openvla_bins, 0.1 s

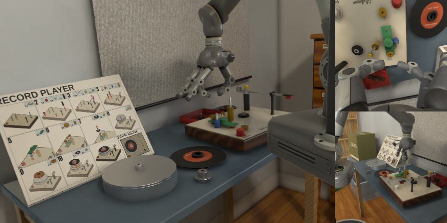R 167 -58 1142, 5 97 23, -89 14 -43, 29, tips 0 -27 158, 30 124 157, 0 25 160, -30 125 157. Base. Camera 390, -9 -97 -24

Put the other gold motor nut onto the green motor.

139 132 115 128 134 129 49 128 128 128 128 128 128 128 128 128 128 128 128 128 128 128
